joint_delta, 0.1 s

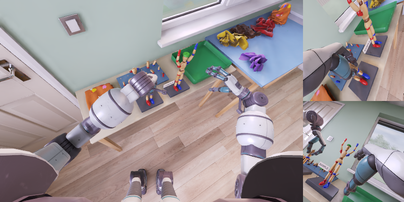R joints 9 21 21 89 116 -69 -88, 592 -353 900, 56 66 -50, 33 38 87, 119, tips 21 -14 152, 30 130 154, 6 130 154. L joints 30 24 -46 120 5 -86 42, 545 4 858, 1 2 -100, -98 17 0, 8, tips 22 -44 152, 35 -71 154, 8 -75 155. Torso joints 546. Base. Camera 123 0 1506, 47 0 -88, 1 -100 0

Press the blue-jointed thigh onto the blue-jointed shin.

R499500500499500500499500t500500500i500500500m500500500 L499500500500500500501492t501488496i498506498m500507497 B500500500
